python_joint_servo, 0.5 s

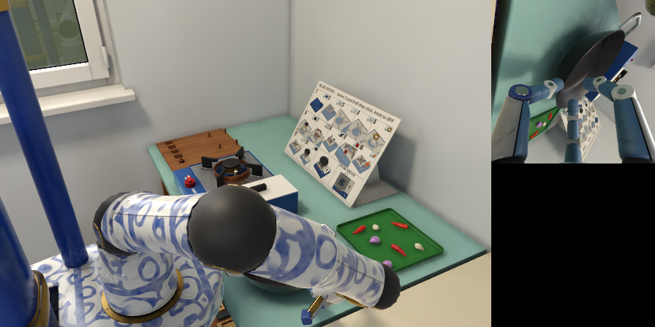R joints 75 58 49 110 1 56 -123, 401 -67 85, -2 78 -63, -1 63 78, 33, tips 0 -24 146, 21 12 146, -21 12 147. Torso joints 525. Base. Camera 55 -609 738, 32 81 -50, 92 -39 -5
arm.servo_j([1.311, 1.019, 0.855, 1.924, 0.015, 0.984, -2.149])
arm.gripper.move(0.033)
arm.move_thumb(0.000, -0.024, 0.146)
arm.move_index(0.021, 0.012, 0.146)
arm.move_middle(-0.021, 0.012, 0.147)
torso.move(0.525)
base.move(0.000, 0.000, 0.000)

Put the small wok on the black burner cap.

arm.servo_j([1.289, 1.050, 0.837, 1.926, -0.002, 0.951, -2.154])
